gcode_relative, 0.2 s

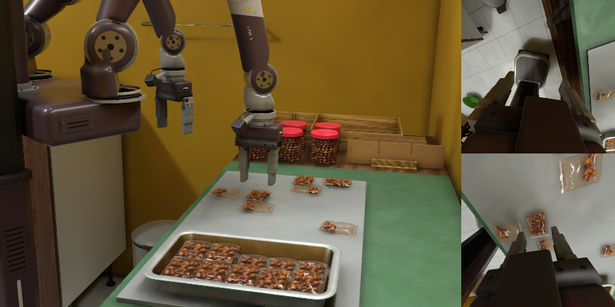R 307 -374 862, -1 0 -100, 42 -91 -1, 54. L 349 -31 919, 0 0 -100, 0 -100 0, 94. Base. Camera -606 -1205 1248, 68 68 -26, 71 -70 1

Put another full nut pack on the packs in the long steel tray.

T1 G91 G1 X0.7 Y0.9 Z0.2
